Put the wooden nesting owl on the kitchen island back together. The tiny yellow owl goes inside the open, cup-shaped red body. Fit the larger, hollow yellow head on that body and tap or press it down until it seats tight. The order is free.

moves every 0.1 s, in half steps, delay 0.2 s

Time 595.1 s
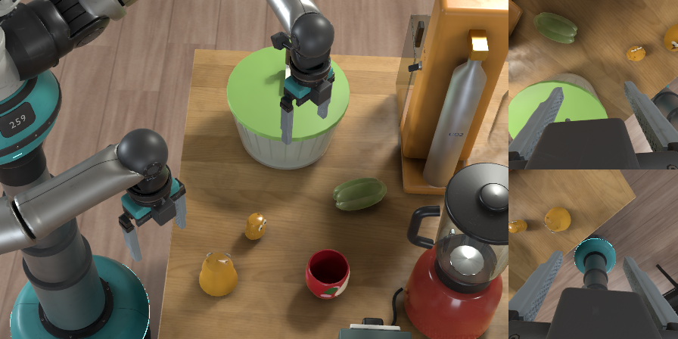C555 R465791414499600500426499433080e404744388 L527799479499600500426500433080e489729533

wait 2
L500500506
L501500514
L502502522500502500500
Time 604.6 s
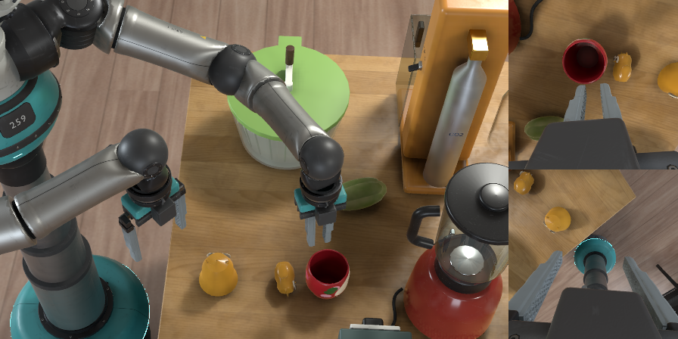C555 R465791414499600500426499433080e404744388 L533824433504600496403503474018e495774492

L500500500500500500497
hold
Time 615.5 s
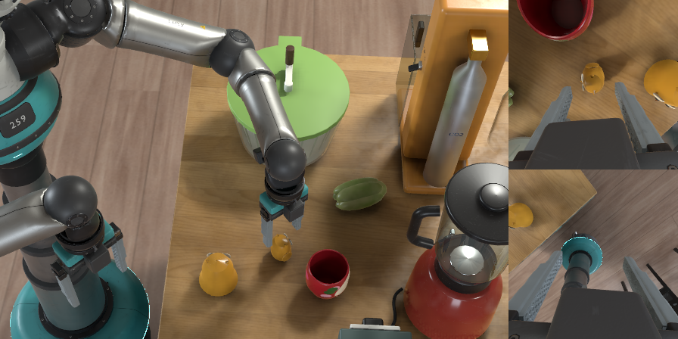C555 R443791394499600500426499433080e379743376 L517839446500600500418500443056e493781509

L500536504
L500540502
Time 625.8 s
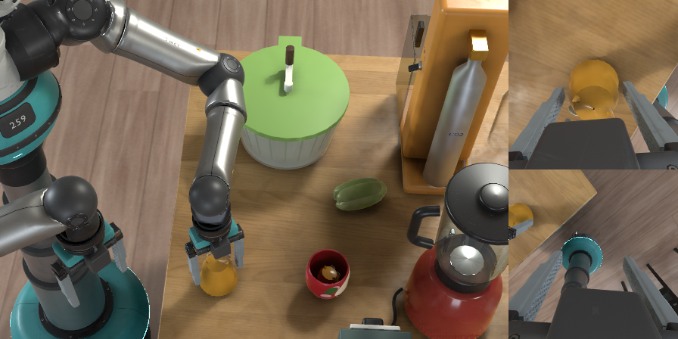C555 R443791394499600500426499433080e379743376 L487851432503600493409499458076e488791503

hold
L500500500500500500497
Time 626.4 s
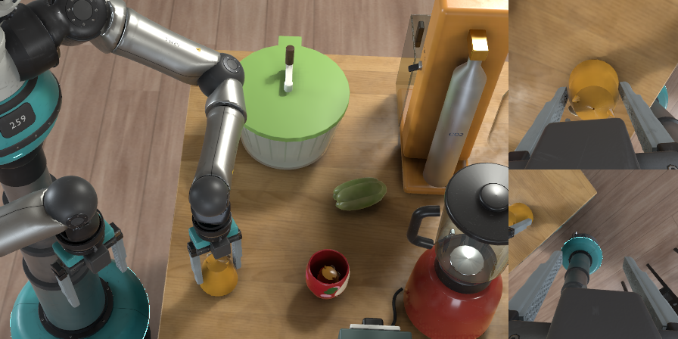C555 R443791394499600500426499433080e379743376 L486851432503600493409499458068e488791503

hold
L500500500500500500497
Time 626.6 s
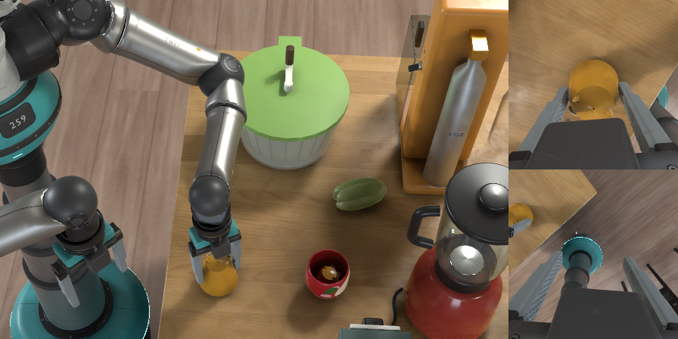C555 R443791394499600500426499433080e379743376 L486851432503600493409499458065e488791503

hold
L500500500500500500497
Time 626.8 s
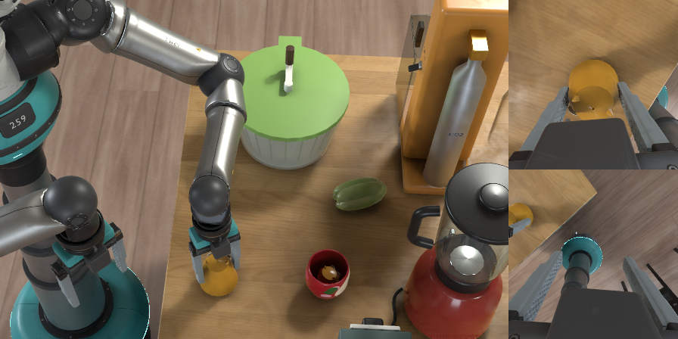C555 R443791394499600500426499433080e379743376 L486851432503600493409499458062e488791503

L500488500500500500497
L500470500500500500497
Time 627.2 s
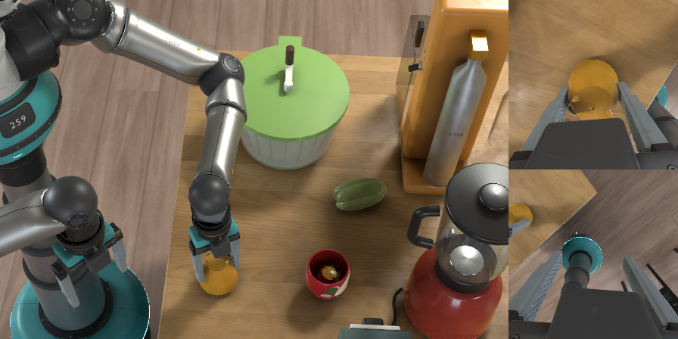C555 R443791394499600500426499433080e379743376 L486851432502600493409499458060e488791503

L516410499
L538416499
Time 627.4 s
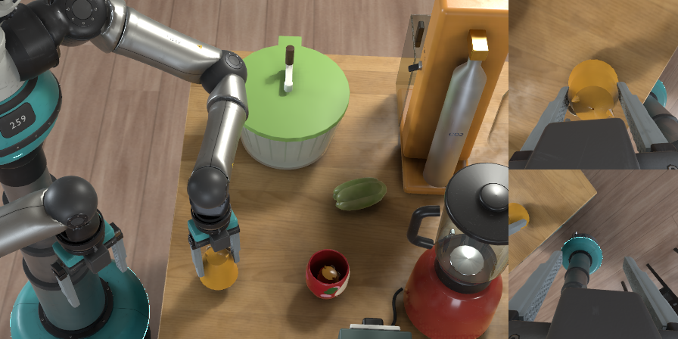C555 R443791394499600500426499433080e379743376 L487843432503600493409500458060e489789503

L562434499
L584458497
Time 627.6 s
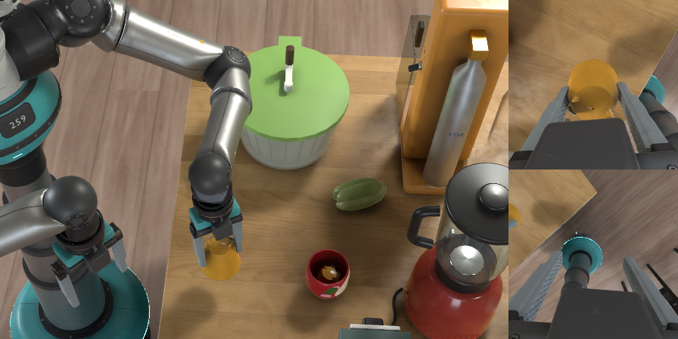C555 R443791394499600500426499433080e379743376 L489833431504600493409500458060e491786502

L598480494
L606494491500500500497
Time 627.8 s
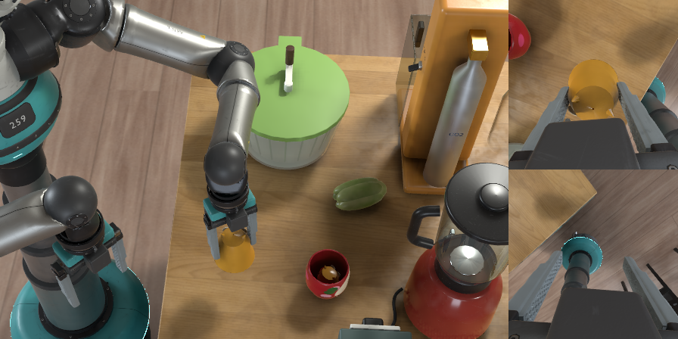C555 R443791394499600500426499433080e379743376 L495828431503600493409500458060e493782502

L606502493
L606504495
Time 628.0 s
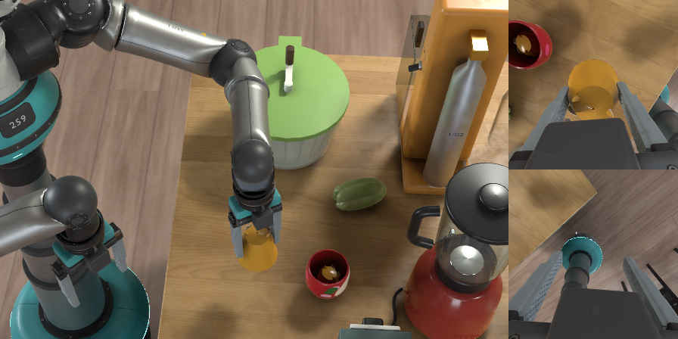C555 R443791394499600500426499433080e379743376 L508825431503600493409500458060e494779500

L598504494
L586504493
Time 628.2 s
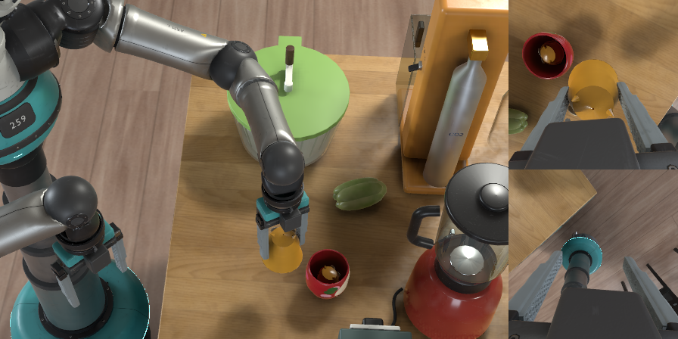C555 R443791394499600500426499433080e379743376 L516825430502600493409499458060e495777497

L566502495
L548502498
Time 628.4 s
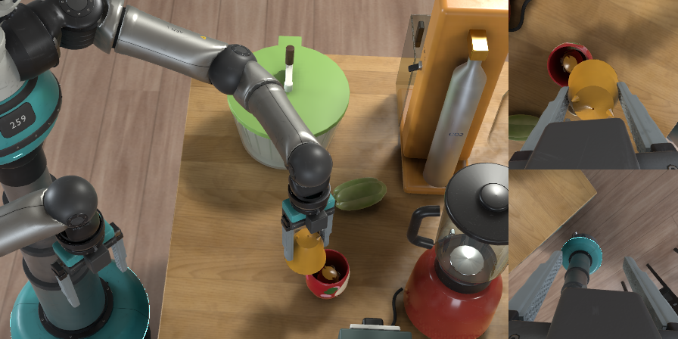C555 R443791394499600500426499433080e379743376 L530826429502600493409499458060e495774493

L528502500
L512502499
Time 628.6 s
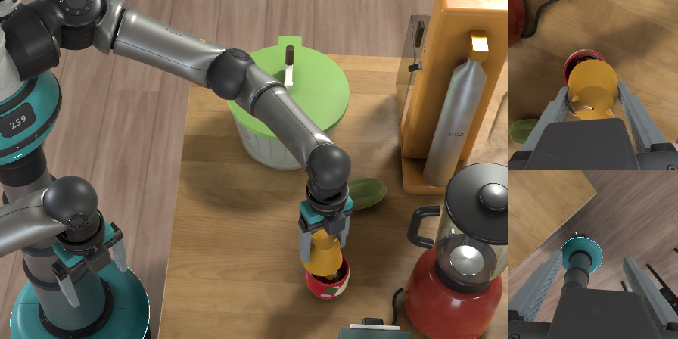C555 R443791394499600500426499433080e379743376 L535826429502600493409499458060e494772488

hold
L500500500500498498500
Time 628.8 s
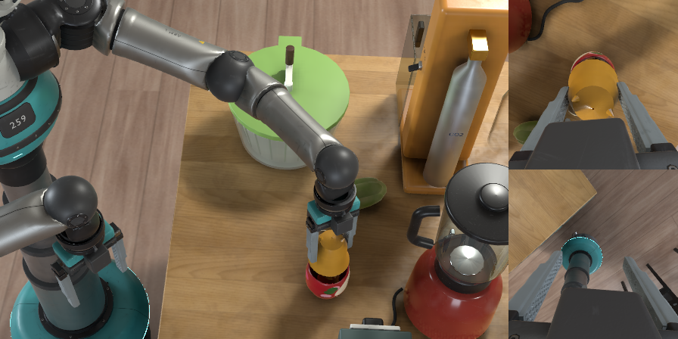C555 R443791394499600500426499433080e379743376 L538826429503600493409500458060e494771485

L500500500
hold
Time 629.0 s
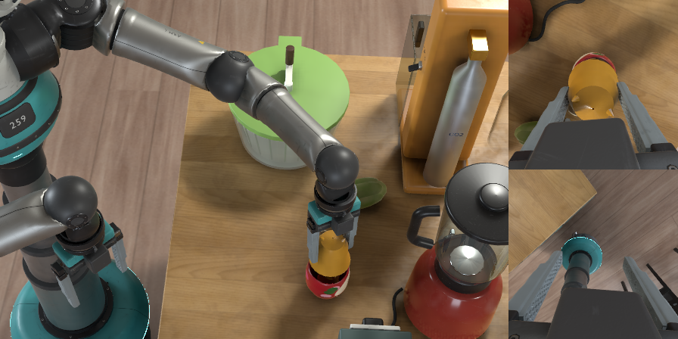C555 R443791394499600500426499433080e379743376 L538826429503600493409500458060e494771485

L502504498
L502514498
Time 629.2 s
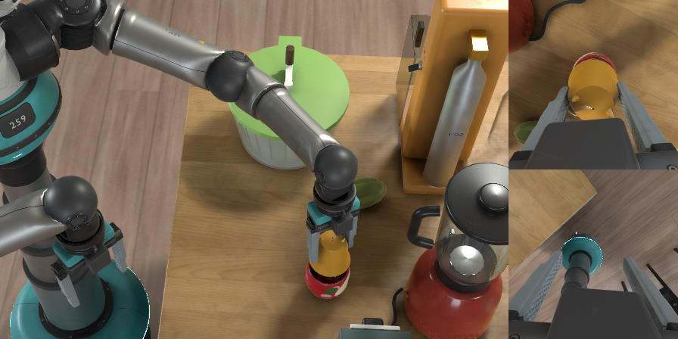C555 R443791394499600500426499433080e379743376 L538826429504600493410500457060e494771485

L500520498
L500524498
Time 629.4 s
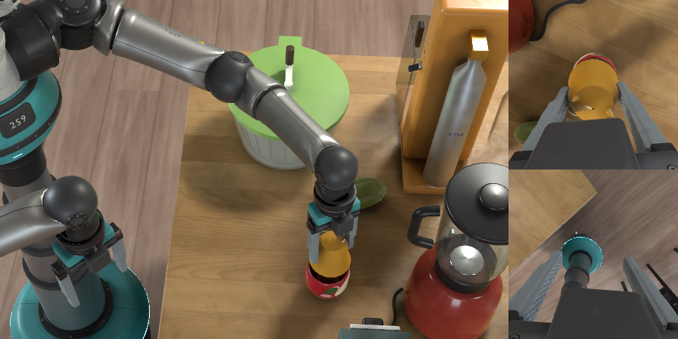C555 R443791394499600500426499433080e379743376 L539827428504600493410500457060e494771485

L500522498
L500520498
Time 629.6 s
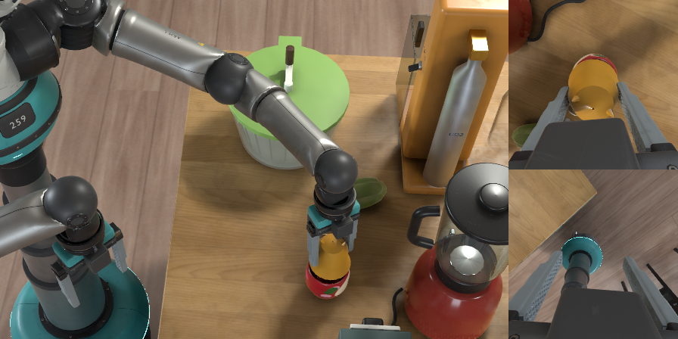C555 R443791394499600500426499433080e379743376 L539829428504600493410500457060e493772485

L500514500
hold
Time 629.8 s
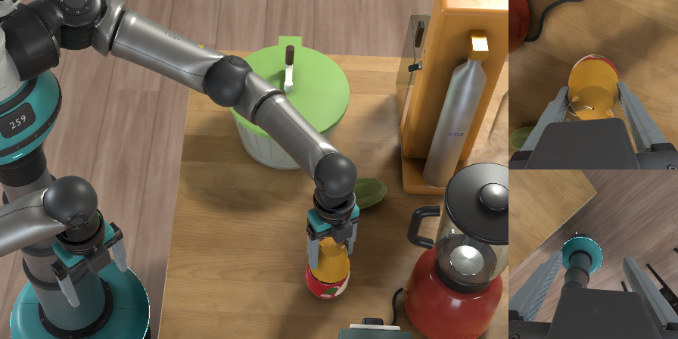C555 R443791394499600500426499433080e379743376 L539831428504600493410500457060e493773484

hold
L500500500500500502497
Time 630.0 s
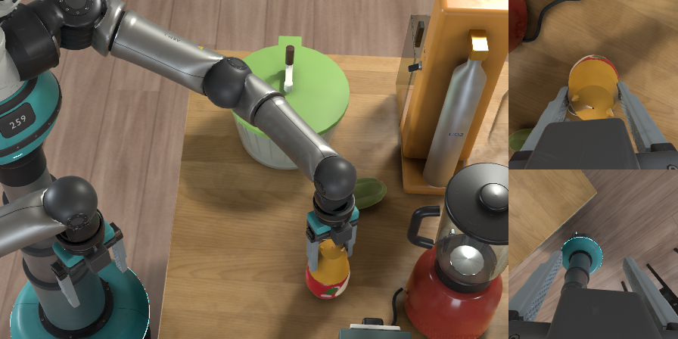C555 R443791394499600500426499433080e379743376 L539833428504600493410500457060e493773484

hold
hold
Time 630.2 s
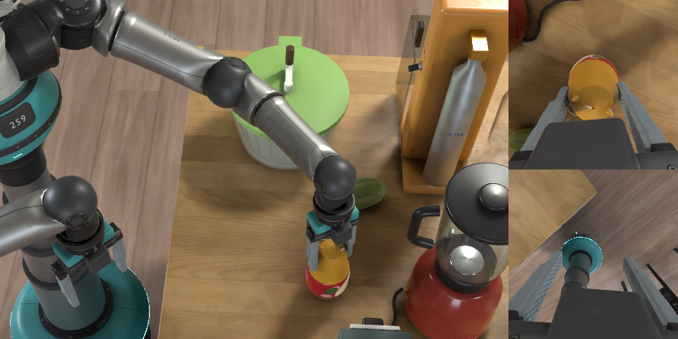C555 R443791394499600500426499433080e379743376 L539833428504600493410500457060e493773484

hold
L500506500500500500495
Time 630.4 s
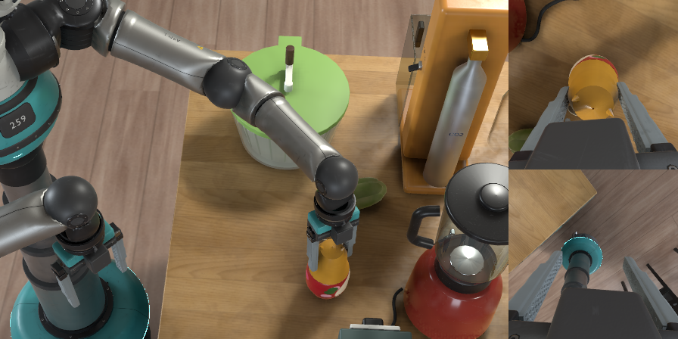C555 R443791394499600500426499433080e379743376 L539833428503600493410500457060e493773484

L500510500
L500514500
L500518500
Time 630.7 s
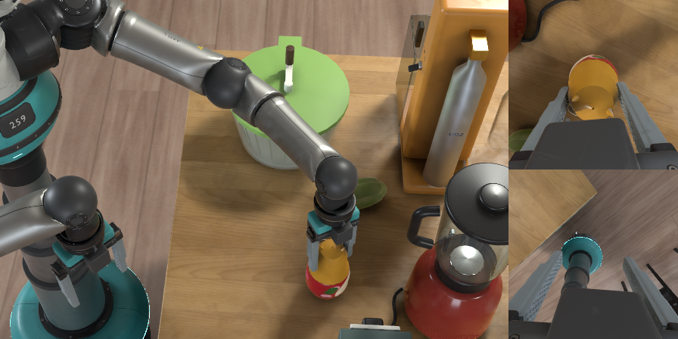C555 R443791394499600500426499433080e379743376 L539833428503600493410500457060e493773483

L500520500
L500520500
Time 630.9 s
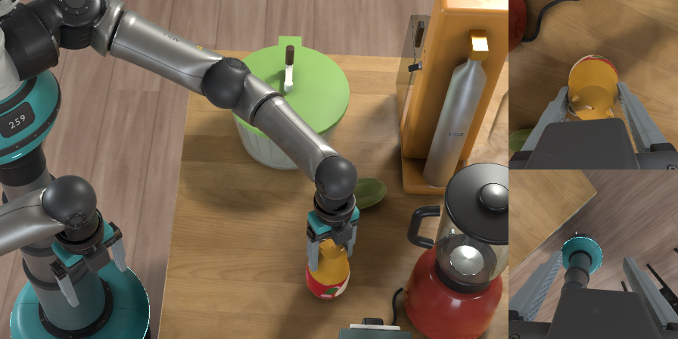C555 R442790394499600500426499433080e379743376 L539833428503600493410500457060e493773483

L500520500
hold
hold
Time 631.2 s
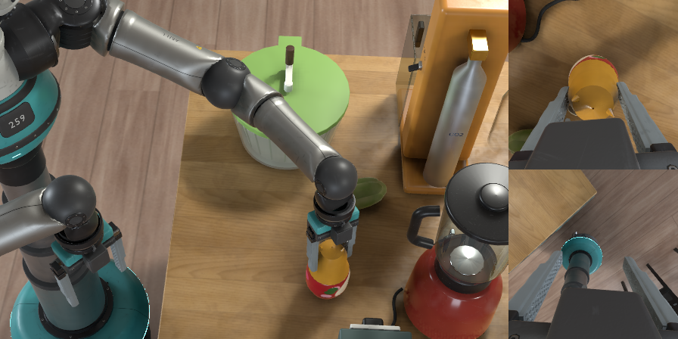C555 R442790395499600500426499433080e379743376 L539833428503600493410500457060e493773483

L500510500
L500502500
L500496500
L500490500
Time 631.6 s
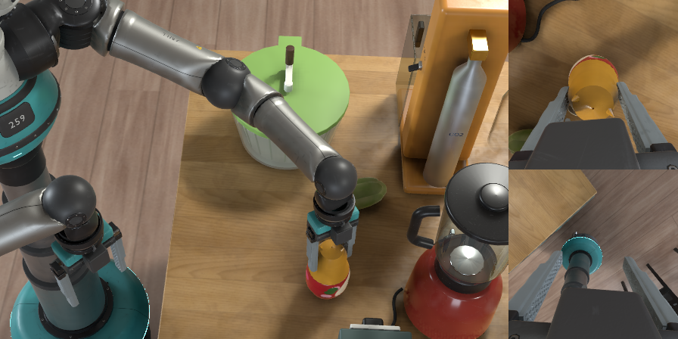C555 R442791394499600500426499433080e379743376 L539833428503600493410500457060e493773483

hold
L500494500
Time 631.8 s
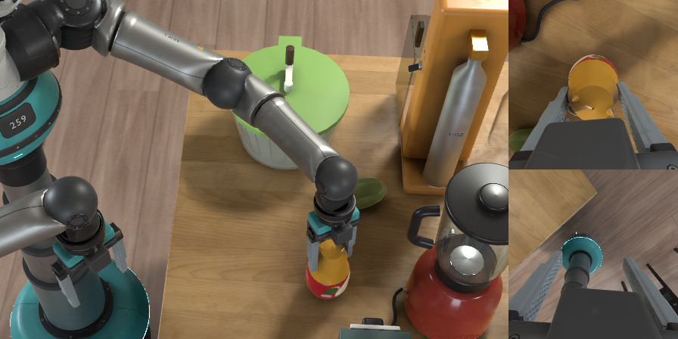C555 R443791394499600500426499433080e379743376 L539833428503600493410500457060e493773484

hold
hold
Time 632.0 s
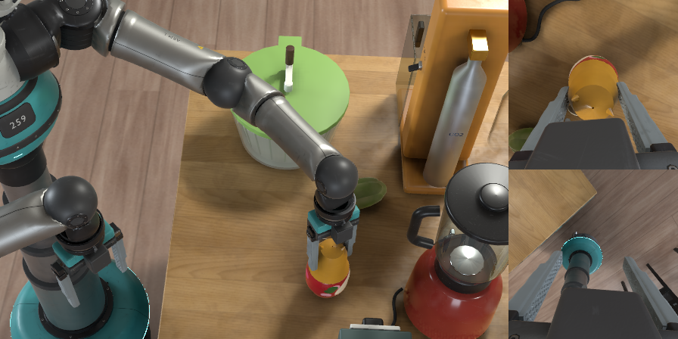C555 R443791394499600500426499433080e379743376 L539832428503600493410500457060e493773484

L500504500
L500510500
L500508500
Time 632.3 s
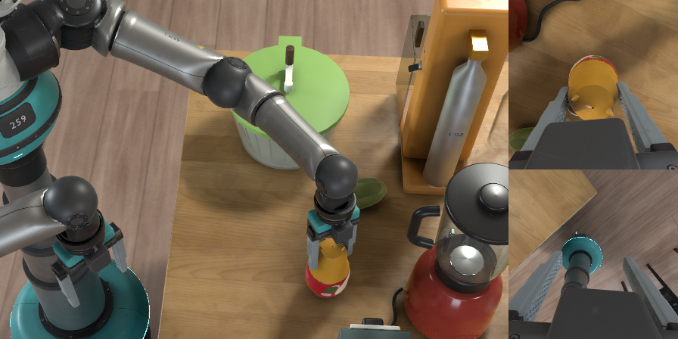C555 R443791394499600500426499433080e379743376 L539832428503600493410499457060e493773484

hold
hold
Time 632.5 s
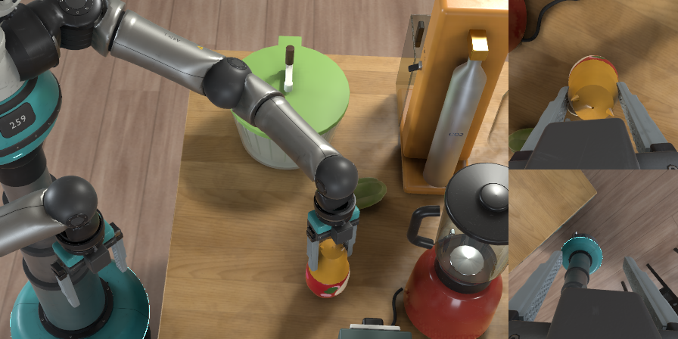C555 R443791394499600500426499433080e379743376 L539833428503600493410499457060e493773483

L500502500500500500520
hold
hold
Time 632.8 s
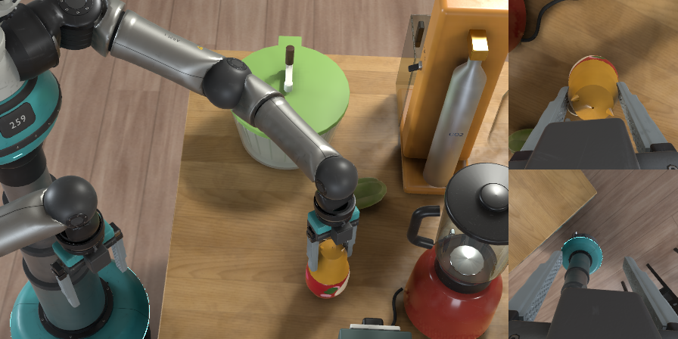C555 R443791394499600500426499433080e379743376 L539833428503600493410499457060e493773483

hold
hold
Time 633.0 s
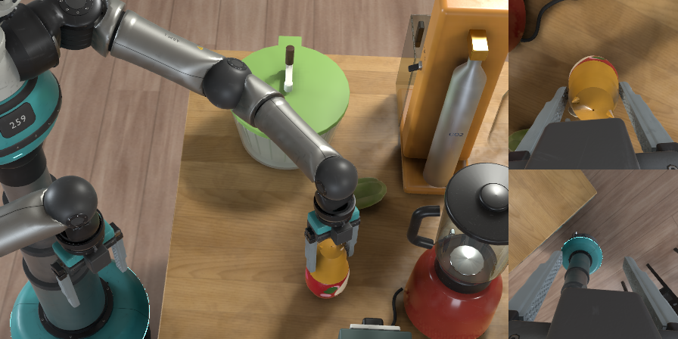C555 R443791394499600500426499433080e379743376 L539833428503600493410499457071e493773484

hold
L500490500
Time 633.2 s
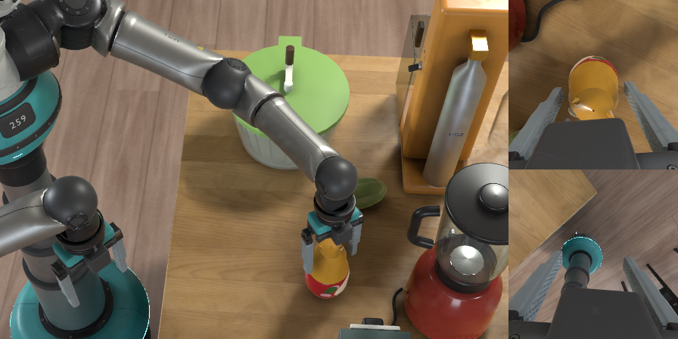C555 R443791394499600500426499433080e379743376 L539833428503600493410499457080e493773484

L500474500
L500450500
L500428500
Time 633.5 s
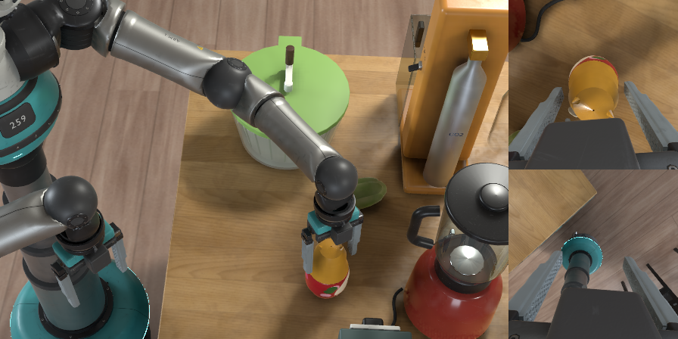C555 R443791394499600500426499433080e379743376 L539832428503600493410499457080e493773484

L488418505
L469420511e515474533
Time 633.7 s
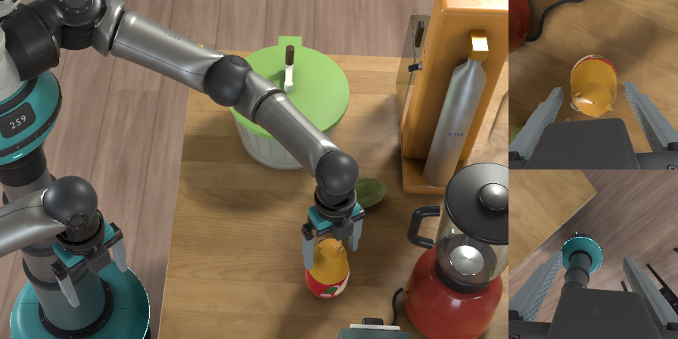C555 R443791394499600500426499433080e379743376 L539827428503600493410500457080e493771484

L455428516
L449438518
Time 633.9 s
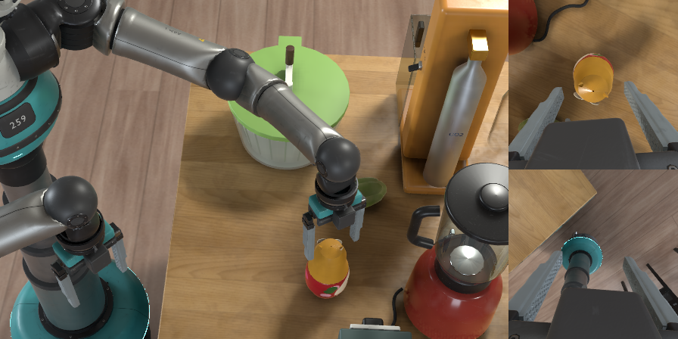C555 R443791394499600500426499433080e379743376 L538818428503600493410499457080e495768485

L453452516500500500500
L461464513e506488528
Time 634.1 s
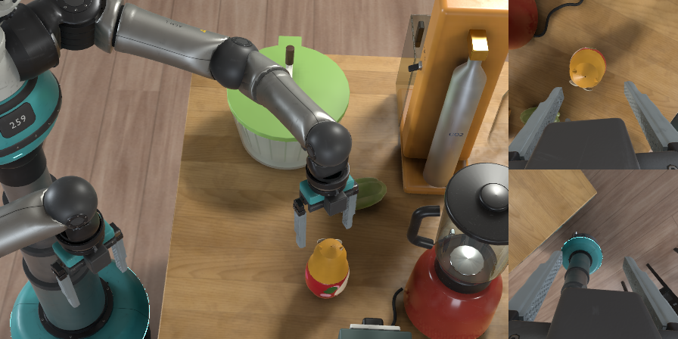C555 R443791394499600500426499433080e379743376 L533810430503600493410500457080e496766490

L475478510e505484518
L488490503e503490508
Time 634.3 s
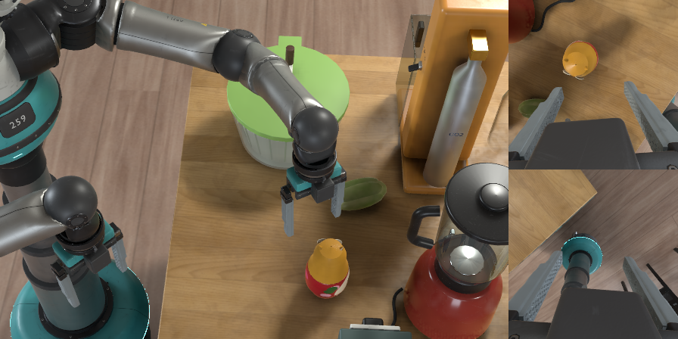C555 R443791394499600500426499433080e379743376 L528805432504600492410500457080e497766494

L496500500
hold
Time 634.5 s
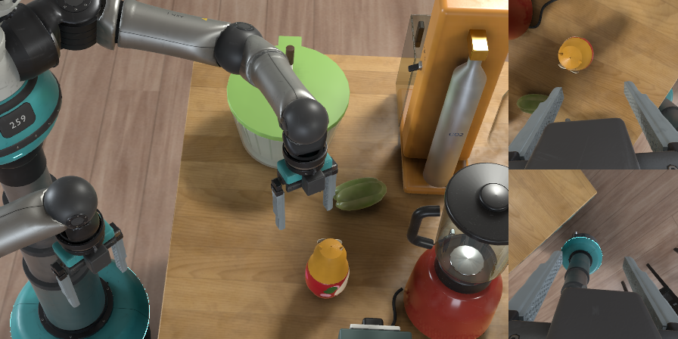C555 R443791394499600500426499433080e379743376 L525802433504600493410500457080e498764496

hold
hold
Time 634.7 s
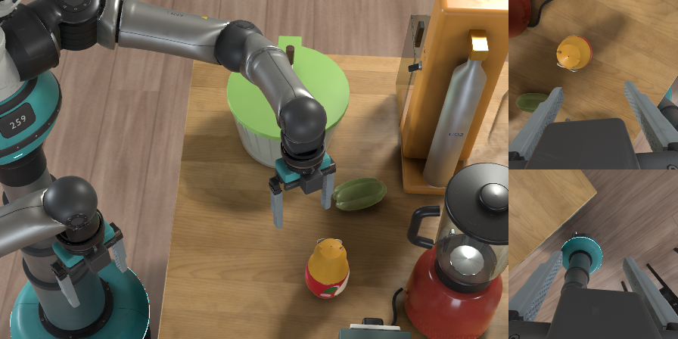C555 R443791394499600500426499433080e379743376 L524802433503600493410500457080e498764496

hold
hold
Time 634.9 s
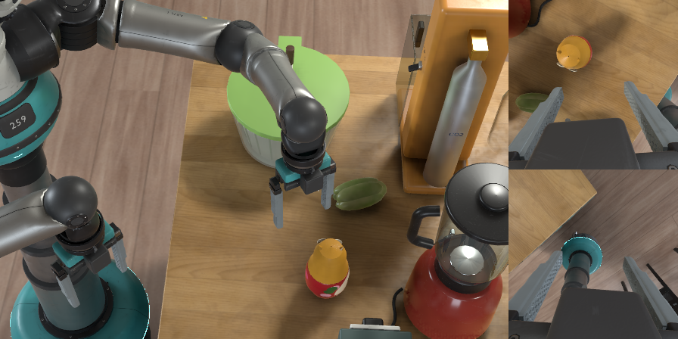C555 R443791394499600500426499433080e379743376 L524802433503600493410500457080e498764497

hold
hold
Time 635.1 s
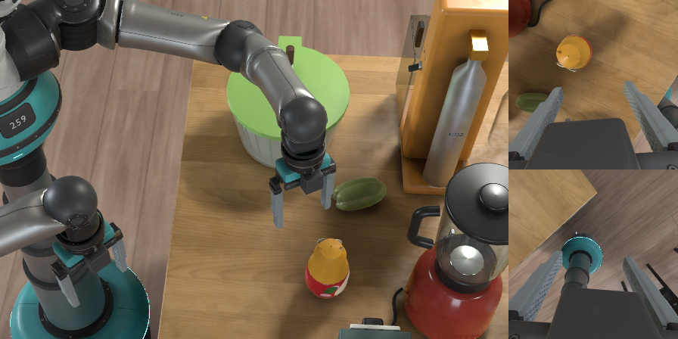C555 R443791394499600500426499433080e379743376 L524802433503600493410500457080e498764496

hold
hold
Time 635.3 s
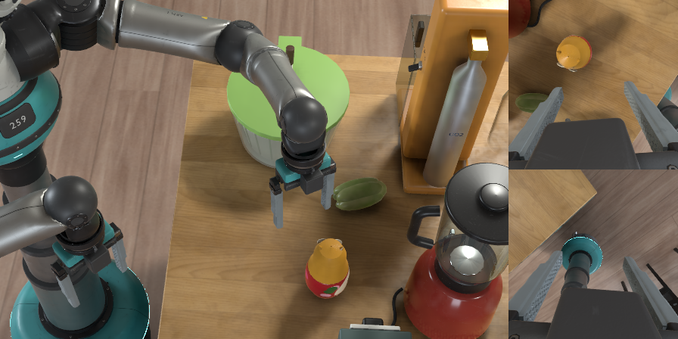C555 R443791394499600500426499433080e379743376 L524802433503600493410500457080e498764496

hold
hold
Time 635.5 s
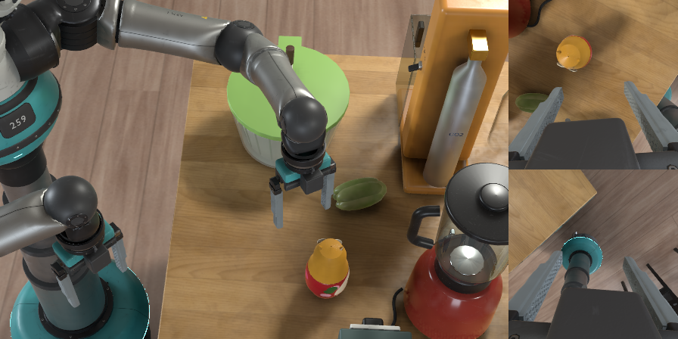C555 R443791394499600500426499433080e379743376 L524802433503600493410500457080e498764496

done
